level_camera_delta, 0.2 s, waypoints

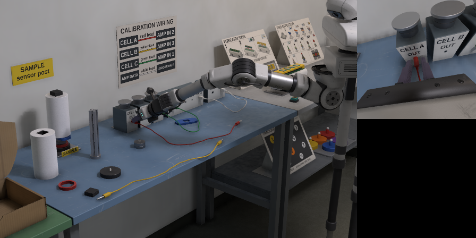R -185 841 2319, -62 55 56, 67 -1 74, 24. Base. Camera 1759, 0 34 94, 100 0 0

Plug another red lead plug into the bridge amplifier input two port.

R521476483500505501500 B500500500
